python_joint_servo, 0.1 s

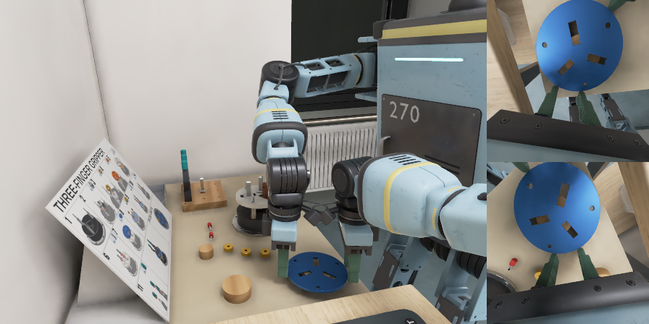R joints 95 0 -119 77 -86 62 102, 430 28 36, 2 -1 -100, 43 90 0, 37. L joints 74 30 -97 117 -114 83 -116, 303 89 36, -3 0 -100, -42 -91 1, 37. Torso joints 521. Base. Camera 663 553 473, -26 -91 -33, -96 29 -4
right.servo_j([1.653, 0.005, -2.073, 1.353, -1.508, 1.078, 1.787])
right.gripper.move(0.037)
left.servo_j([1.293, 0.520, -1.691, 2.037, -1.987, 1.456, -2.017])
left.gripper.move(0.037)
torso.move(0.521)
base.move(0.000, 0.000, 0.000)

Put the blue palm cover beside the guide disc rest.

right.servo_j([1.651, 0.008, -2.061, 1.348, -1.484, 1.086, 1.768])
right.gripper.move(0.036)
left.servo_j([1.291, 0.528, -1.693, 2.046, -2.013, 1.445, -2.008])
left.gripper.move(0.036)
